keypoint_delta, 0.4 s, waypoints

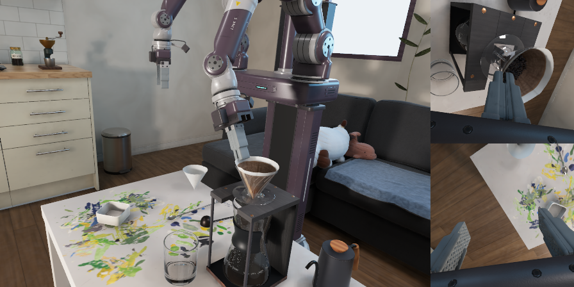R -195 139 1115, 0 100 0, 33 0 -95, 94. L 77 239 648, 30 87 -38, 55 -48 -68, 2. Camera 1108, 2 31 95, 100 -5 0

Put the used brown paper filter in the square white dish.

R500500500 L482419512495504503500499497
